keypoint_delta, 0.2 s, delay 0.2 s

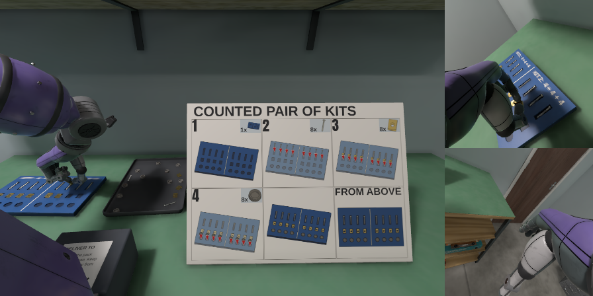R 424 130 -230, 12 98 12, 69 -17 70, 96, tips 15 -12 123, 21 106 124, 4 106 125, -13 107 122. L -393 330 448, -4 100 2, 99 4 -13, 1, tips 18 -34 107, 19 -55 108, 7 -44 65, -10 -42 58. Base. Head 45 27. Camera 369, 0 45 89, 100 0 0

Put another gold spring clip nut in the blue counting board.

Rt500500500i500500500m500500500r500500500 L496509484496499498504499492t500497498i501504498m500500500r500500500
